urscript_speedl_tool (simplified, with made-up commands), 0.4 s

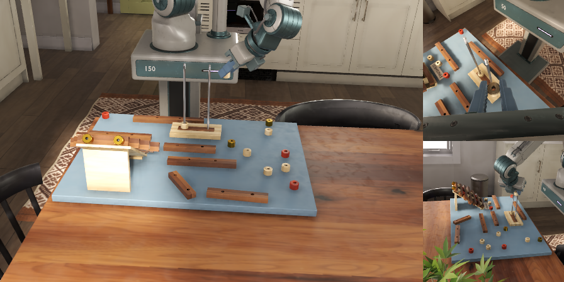R 51 422 1155, -53 72 46, 65 -1 76, 19. Camera 1402, 1 48 88, 100 -3 0

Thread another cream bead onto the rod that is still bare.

speedl(in_tool([0.080, -0.008, -0.020, 0.16, 0.02, -0.17]), a=5)
rq_move(255)
